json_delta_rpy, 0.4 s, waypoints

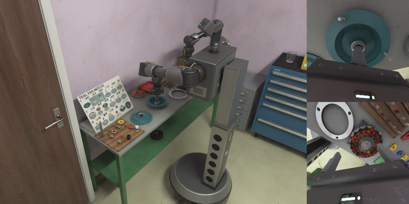R 419 -361 184, 0 0 -100, 73 -68 0, 110. L 491 9 29, 0 0 -100, -61 -79 0, 0. Base. Camera -494 1378 1121, 50 -67 -55, -80 -60 0

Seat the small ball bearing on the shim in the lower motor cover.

{"right": {"position": {"x": 0.2, "y": 0.0, "z": -0.2}}, "left": {"position": {"x": -0.2, "y": -0.2, "z": -18.0}, "rotation": {"roll": -0.1, "pitch": -0.1, "yaw": 0.0}}}
